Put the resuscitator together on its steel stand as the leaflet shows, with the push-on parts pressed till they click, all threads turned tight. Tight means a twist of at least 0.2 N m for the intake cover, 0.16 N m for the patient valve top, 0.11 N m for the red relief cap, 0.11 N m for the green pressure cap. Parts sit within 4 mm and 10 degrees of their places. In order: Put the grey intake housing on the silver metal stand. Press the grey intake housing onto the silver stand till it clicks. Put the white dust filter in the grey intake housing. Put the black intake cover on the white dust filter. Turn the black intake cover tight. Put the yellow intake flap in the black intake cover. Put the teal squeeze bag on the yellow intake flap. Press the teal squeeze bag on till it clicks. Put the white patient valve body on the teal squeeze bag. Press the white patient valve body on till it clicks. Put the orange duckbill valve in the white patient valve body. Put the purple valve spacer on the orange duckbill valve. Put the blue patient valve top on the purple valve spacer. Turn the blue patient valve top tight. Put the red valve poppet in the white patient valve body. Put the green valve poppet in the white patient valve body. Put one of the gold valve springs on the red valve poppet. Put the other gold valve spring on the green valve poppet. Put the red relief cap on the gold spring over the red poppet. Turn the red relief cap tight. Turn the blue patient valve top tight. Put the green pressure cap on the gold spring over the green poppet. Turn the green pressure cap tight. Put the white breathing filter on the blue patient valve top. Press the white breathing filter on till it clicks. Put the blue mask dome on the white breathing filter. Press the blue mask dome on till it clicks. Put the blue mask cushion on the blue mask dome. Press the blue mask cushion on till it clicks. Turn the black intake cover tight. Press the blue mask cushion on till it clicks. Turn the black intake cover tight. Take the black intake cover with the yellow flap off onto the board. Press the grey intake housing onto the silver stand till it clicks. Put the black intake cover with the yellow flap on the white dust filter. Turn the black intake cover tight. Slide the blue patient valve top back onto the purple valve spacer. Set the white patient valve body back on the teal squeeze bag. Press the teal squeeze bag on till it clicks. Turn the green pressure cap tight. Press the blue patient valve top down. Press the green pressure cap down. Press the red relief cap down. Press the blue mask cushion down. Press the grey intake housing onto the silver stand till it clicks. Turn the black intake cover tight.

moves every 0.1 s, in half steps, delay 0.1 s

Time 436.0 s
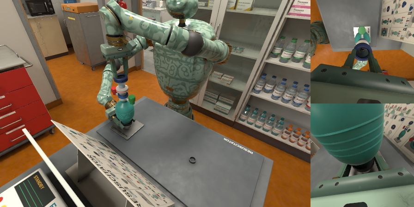C537 R472643394570531436433500426063e435605498 L468573398500600500418500443037e537540400

L500512500
L499514499
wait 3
L500516500
L500518500
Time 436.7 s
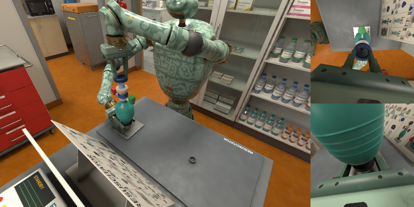C537 R472643394570531436433500426063e435605498 L468573398500600500418500443037e537541400

hold
hold
L497518497
L499520496
hold
